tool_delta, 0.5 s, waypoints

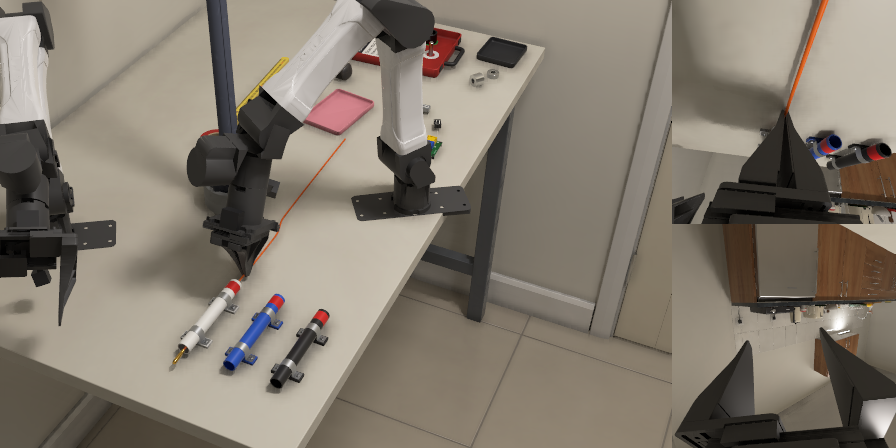R -406 927 917, 18 31 -93, 95 18 24, 75. L -134 1020 1118, -17 90 -40, 91 -1 -40, 1. Camera 1836, 0 64 77, 100 -1 0

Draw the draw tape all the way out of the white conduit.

L510500495500500500499
